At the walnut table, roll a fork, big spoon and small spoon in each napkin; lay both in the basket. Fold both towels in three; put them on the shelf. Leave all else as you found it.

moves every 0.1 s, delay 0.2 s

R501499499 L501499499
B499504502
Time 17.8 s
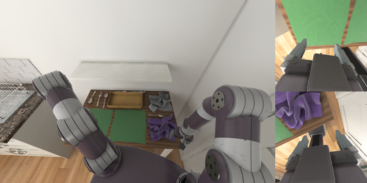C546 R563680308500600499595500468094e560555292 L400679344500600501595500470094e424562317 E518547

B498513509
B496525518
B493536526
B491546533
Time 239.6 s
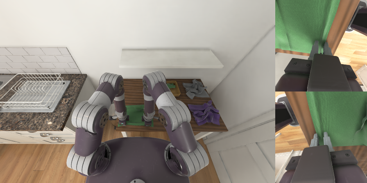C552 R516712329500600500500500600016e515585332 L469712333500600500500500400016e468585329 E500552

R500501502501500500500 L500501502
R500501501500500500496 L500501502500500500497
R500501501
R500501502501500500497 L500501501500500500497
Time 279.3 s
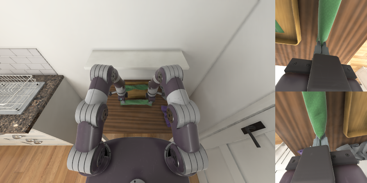C552 R524694370500600500501500600007e531577332 L465692372500600500499500400006e459577334 E500552

B500497500
B500498500
B500498500
B500498500
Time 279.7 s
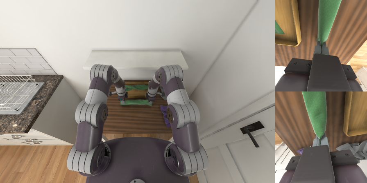C552 R524694370500600500501500600007e530577332 L465692373500600500499500400006e459577334 E500552

hold
B500499500
hold
hold
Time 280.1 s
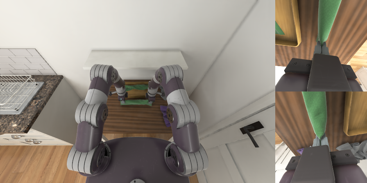C552 R524694370500600500501500600007e531577332 L465692373500600500499500400006e459577334 E500552

hold
hold
hold
hold
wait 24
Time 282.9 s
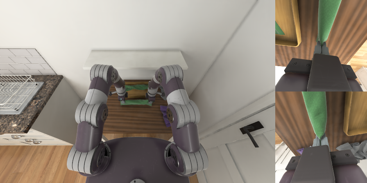C552 R524694370500600500501500600007e531577332 L465692373500600500499500400006e459577334 E500552

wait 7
R500499501 L500499501
R500499504501500500500 L500499504501500500500
R500500508503500500500 L500500507503500500500
R499500512503500500500 L499501510503500500500
R499500514503500500500 L499501512503500500500
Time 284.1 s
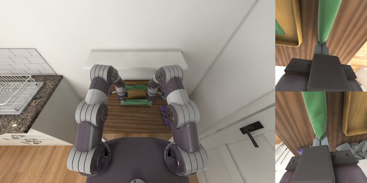C552 R524694371500600501501499600007e531578333 L465692374500600501499501400006e459578334 E500552

R499500516504500500500 L499500515504500500500
R500500516505500500500 L500500515505499500500
R500500516505500500500 L500501515505499500500
R499500516504500500500 L500500515505500500500
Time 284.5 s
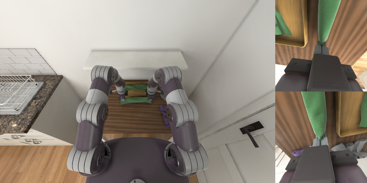C552 R524694378500600506500494600007e531580334 L465693380500600506499506400006e459580335 E500552

R499500516504500500500 L499500515504500500500
R500500517505500501500 L499501515505500500500
R500500517505500501500 L499501516505500500500
R500500517506500500500 L500500516505500500500
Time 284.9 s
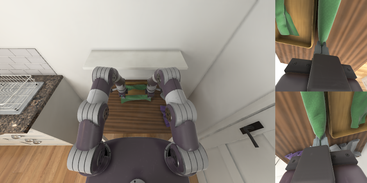C552 R523695386500599512500488599007e531583335 L465694387500599512500512401006e459582336 E500552

R500500516506500500500 L500500516506500500500
R500500516506500500500 L500500516507500500500
R500499517507500500500 L500500516506500500500
R500500516506500500500 L500501516506500500500
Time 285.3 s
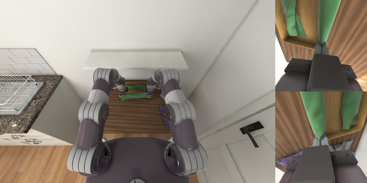C552 R523696393500598520500480598007e531586337 L465695395500598520500520402006e459585338 E500552

R500501516505500500500 L500501517506500500500
R500503516505500500500 L500503516505500500500
R500505514505500500500 L500504514504500500500
R500505514504500500500 L500506514504500500500
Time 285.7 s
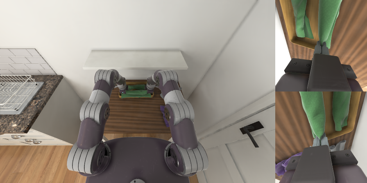C552 R523697401500596528500472596007e531589338 L465696402500596528500528404006e459589339 E500552

R500506513503500500500 L500506513503500500500
R500508512 L500508512502500500500
R500509511 L500509511
R500509508 L500509508
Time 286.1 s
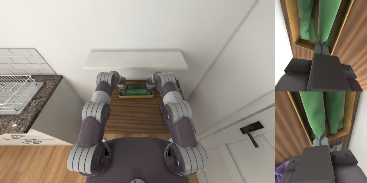C552 R523700408500595532500468595007e531595340 L465699409500595532500532405006e458594341 E500552

R500508506500500500500 L500508506500500500500
R500505504 L500506504499500500500
R500503502499500500500 L500504502
R500501500
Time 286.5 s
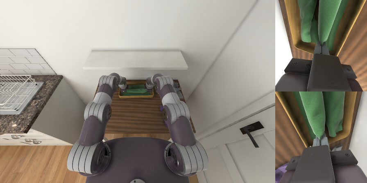C552 R523704411500595532500468595007e531602341 L465703413500595532500532405006e458601342 E500552

hold
R500499498
L500499499
hold
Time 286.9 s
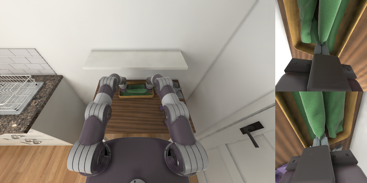C552 R523705412500595531500469595007e531605342 L465704413500595531500531405006e458604343 E500552

hold
L500499498
R500500497 L500500497
R500501496 L500501496499500500500
R500502496499500500500 L500502495
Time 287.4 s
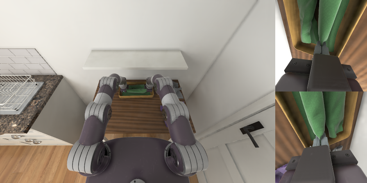C552 R523705412500595531500469595007e531605342 L465704413500595531500531405006e458604343 E500552

R501502495 L500503495498499500500
R501503494499500500500 L500503495
R500503494498500501500 L501503494498500500500
R500503495498500501500 L501503494498500500500
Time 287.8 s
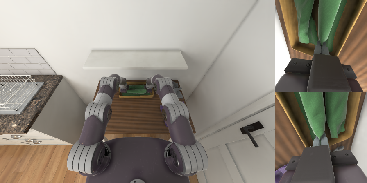C552 R523707411500596530500470596007e531605342 L465706412500596529500529404006e458605343 E500552

R501503496498500500500 L500504495498500500500
R500504496498500500500 L500503496498500500500
R500503496498500500500 L500502497
R500501497 L500502497499500500500
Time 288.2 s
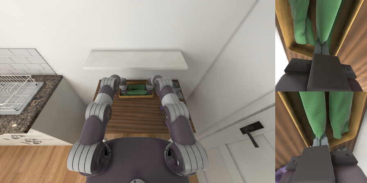C552 R523709409500596527500473596007e531606342 L465708410500597526500526403006e458606343 E500552

R500500498
hold
hold
hold
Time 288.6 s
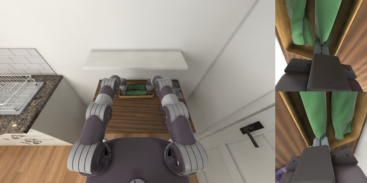C552 R523710408500597525500475597007e531607342 L465709409500597524500524403006e458607343 E500552

R500499499499500500504 L499499500499500500505
R500499500 L499498500
R500498500499500500507 L500497500500500500508
R500497500 L500497500500501500500
R500497500499499500503 L500498500499501501504
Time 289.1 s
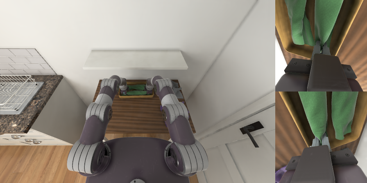C552 R523710408500597524500476597011e531608342 L465709410500597523500523403011e458608343 E500552

L500498500
hold
R500499500
L500499499
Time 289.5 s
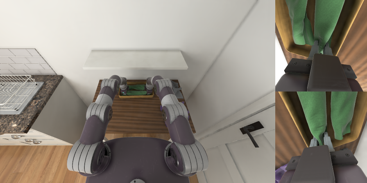C552 R523709409500598522499478598022e532609342 L465708410499597522499522403022e458608343 E500552

hold
hold
R500495497 L500495498
R500491496501501499500 L500491497
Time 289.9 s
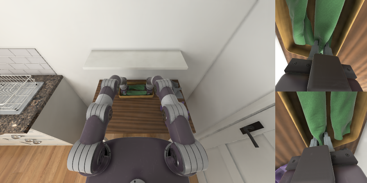C552 R523709409500597522499478597022e532609342 L465708410499597522499522403022e458608343 E500552

R500486495 L500486495501500499500
R500483493501500500500 L500482493
R500481490 L500481490
R501481487 L500481487
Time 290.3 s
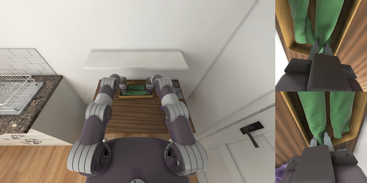C552 R523706408501597523500477597022e531605342 L465705409500597523500523403022e458604343 E500552

R501484483499500500500 L500484482499499500500
R500487479497500500500 L500486479497499500500
R500489476496500500500 L500489477496500500500
R501491475495500500500 L500491475495500500500
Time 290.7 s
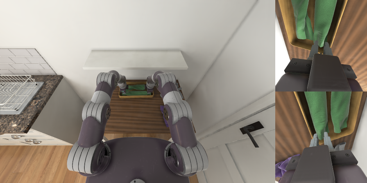C552 R523699403500597524500476597022e531594340 L464698404500597523500523403022e458594340 E500552

R502492474495500499500 L499492474495500500500
R504492475495500499500 L497493474495500500500
R508493476495500500500 L494494476495500500500
R512494478495501500500 L491496477495500500500
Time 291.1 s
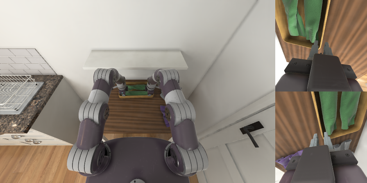C552 R524695393501598518500482598022e531586337 L464694394500599517500517401022e458585338 E500552

R514493480495500500500 L489497478495500500500
R516493481494500500500 L488497479495500500500
R518494481494500500500 L486497480494500500500
R519494481495500500500 L486497480495500500500
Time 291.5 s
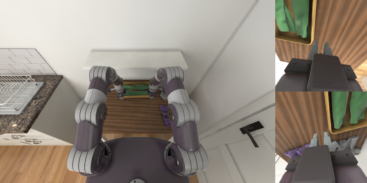C552 R528692383501599511500489599022e534580334 L461692384500599510500510401022e456580335 E500552

R518494483496500500500 L487498482496500500500
R515494485496500500500 L488497484496500500500
R511496489 L491498488497500500500
R507497493498500499500 L494499492498500500500
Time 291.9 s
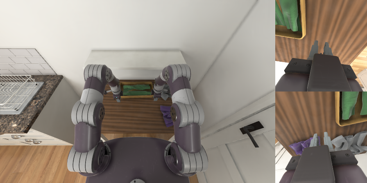C552 R536690376500600504500496600022e539576332 L455691376501600503500503400022e452577334 E500552

R504498496 L497499496
hold
hold
hold
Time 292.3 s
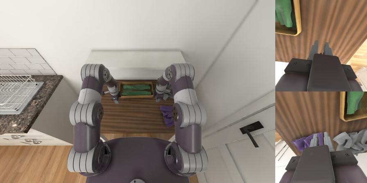C552 R539688373501600500500500600022e541574332 L452691373501600500500500400022e450576334 E500552

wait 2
B497494500
B492485500
B486474500
B481465500
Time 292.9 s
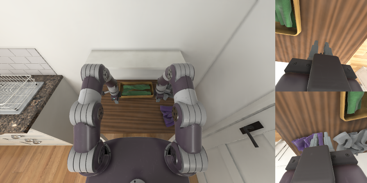C552 R540689372501600500500500600022e542574331 L452691373501600500500500400022e452576333 E500552

B477456500
B474450500
B471446500
B470444500
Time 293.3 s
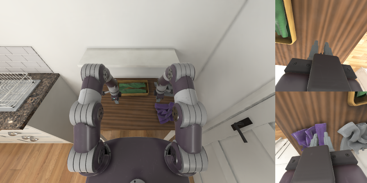C552 R540688372501600500500500600022e542574331 L453691373501600500500500400022e452576333 E500552

B470443500
B471445500
B472449500
B476455500
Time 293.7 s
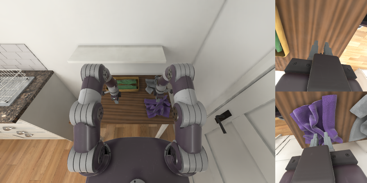C552 R539688373501600500500500600022e541574332 L452691373501600500500500400022e451576334 E500552

B480463500
B485471500
B490482500
B496492500
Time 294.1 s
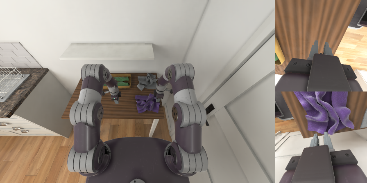C552 R539688373500600500500500600022e539574333 L451691373500600500500500400022e449576334 E500552

hold
hold
hold
hold
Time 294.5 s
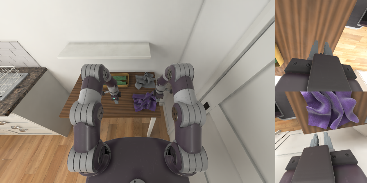C552 R539689373501600500500500600022e540574332 L451691373500600500500500400022e450576334 E500552

L502498497
hold
hold
hold
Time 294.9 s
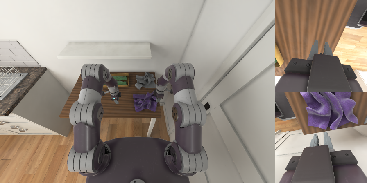C552 R539688373501600500500500600022e541574332 L452691373501600500500500400022e450576333 E500552

R499500498500501500500 L504500498500499500500
R498502496500502500503 L510501495500498500503
R497504495500503500500 L517502492500497500500
R496506493500504500500 L522504490500496500503
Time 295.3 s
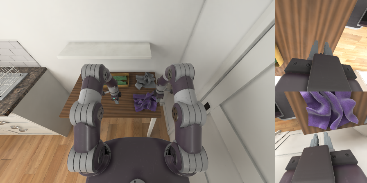C552 R540689372501600500501500600022e541574331 L453691373501600500501500400022e451576333 E500552

R495507492500506501500 L527506488500495500500
R494508492500507501504 L530506487500494500500
R493509492500506500500 L531506487500494500500
R493509492501506500500 L531506486500494500505
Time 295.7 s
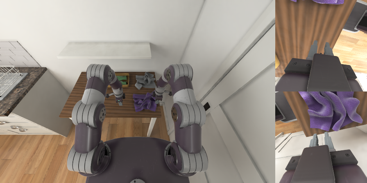C552 R538691370500600500507500600025e540575332 L462693369500600500507500400027e457576333 E500552

R494509492501506500500 L531507487500494500500
R494510492500506500503 L530508488500495500500
R494513493500506501500 L529511490500495500500
R495516494500506501500 L528513492500495499500
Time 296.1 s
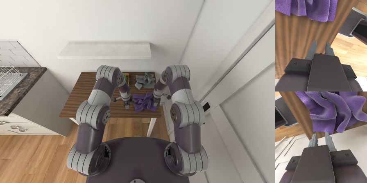C552 R535696367501600500517500599029e537577333 L476696363500600500516500401032e467578331 E500552

R496516495500505500500 L526513493500496499500
R496515495500505500500 L522512495500497500500
R497512496 L516510496501497500500
R498507498500502500500 L510506497
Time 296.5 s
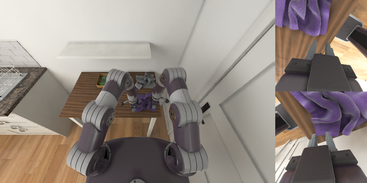C552 R533703365500600500526500597032e536582335 L488702360500600500523500403032e476583331 E500552

R499503498 L505503498500499499500
hold
hold
hold
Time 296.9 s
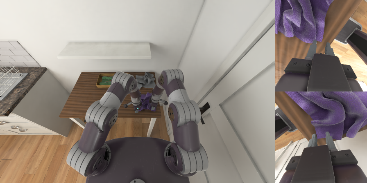C552 R532707364500600500529500596032e535585336 L493705359500600500526500403032e480586330 E500552

hold
L500500499
R499500499 L500502498
R499502499501500500500 L501505498
R499503499 L501506498500501500500
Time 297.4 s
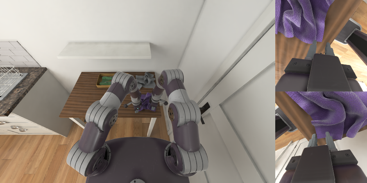C552 R532707364500600500529500596032e535585336 L493706359500600500526500404032e480586330 E500552

R500504499 L502508497
R500504499 L502508498
R499505499 L500506502
R499506498 L499504505
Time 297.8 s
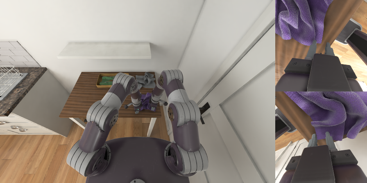C552 R532708364500600500529500596032e535586336 L494709358500600500525500403032e481589331 E500552

R499506499 L498502507
R500504500 L497500508
R500502499 L497500508
R500502499 L497500507
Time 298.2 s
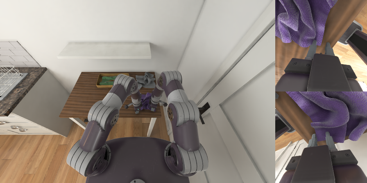C552 R532711364500600500529500596032e535589337 L494711361500600500525500403031e481591332 E500552

R499501499 L498499505
R499500499 L498499503
hold
hold
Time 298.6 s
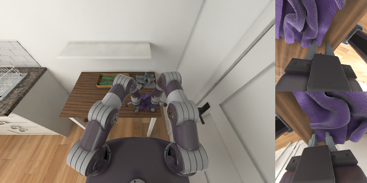C552 R532712364500600500529500596032e535590337 L493711364500600500525500403031e479593333 E500552

L500500500
hold
L500499499500500500497
L500499499
R500498499 L499499500500500500495
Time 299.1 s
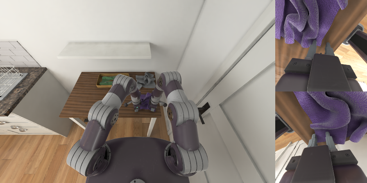C552 R532712364500600500529500596032e535590337 L493711364500600500525500403030e479593333 E500552

R501496499 L499499501501500500500
R501495499 L499499502501500500493
R502496499 L499499503502500500500
R503497500 L498499503503499501496
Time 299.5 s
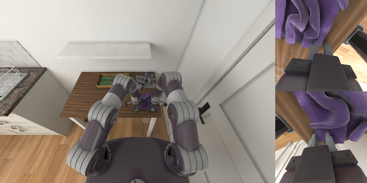C552 R532711364500600500529500596032e535589337 L493711365500600501525501403016e479593333 E500552

R504498500 L498499503503499501500
R504499500 L499499503504500501500
R503501500 L499499501504500501500
R502503500 L499500500504500501500
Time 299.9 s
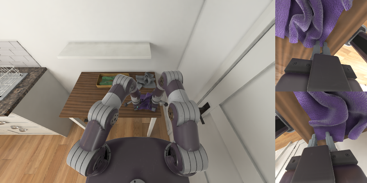C552 R533711364500600500529500596032e536589337 L492711367499600504526505404012e479593333 E500552

L499500500503500501500
R500501499 L500500499502500501500
hold
R500500499 L500499499
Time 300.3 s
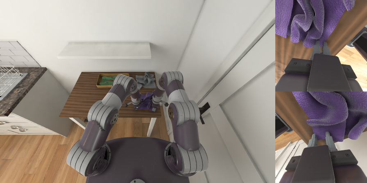C552 R534712364500600500529500596032e537590337 L492711367497600509526510404012e480592332 E500552

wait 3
L499500499
R500501499 L499501499
L500501499
R499501499 L500502499
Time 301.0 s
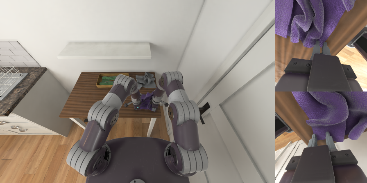C552 R534712364500600500529500596032e537590337 L492711367497599510526510404012e480592332 E500552

R499501499
hold
R500501499
R500501499500500500496 L499501499500500500497
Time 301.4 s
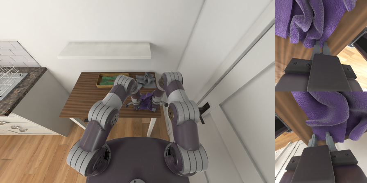C552 R534713364500600500529500596032e537591338 L492712368497599510526510404012e480593333 E500552

L499501500
R500501500500500500495
R500501501 L499501500
R500501502500500500496 L499501500500500500497
